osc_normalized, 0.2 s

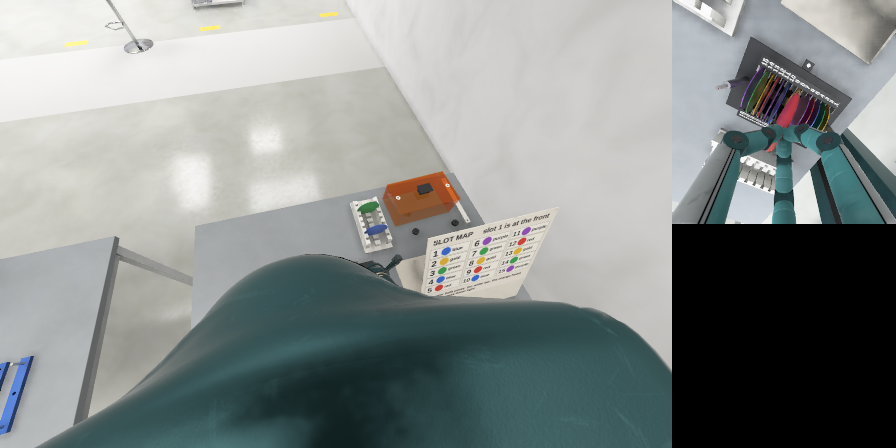R 197 -158 992, 3 -1 -100, -100 5 -3, 0, tips 0 -10 152, 6 4 151, -6 4 152. Base. Camera 91 -17 1720, 44 -13 -89, -28 -96 0

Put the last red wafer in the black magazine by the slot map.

[0.000, 0.001, -0.175, 0.000, 0.000, 0.000, 1.00, 0.000, 0.000, 0.000, 0.000, 0.000, 0.000, 0.000, 0.000, 0.000, 0.000, 0.000, 0.000]
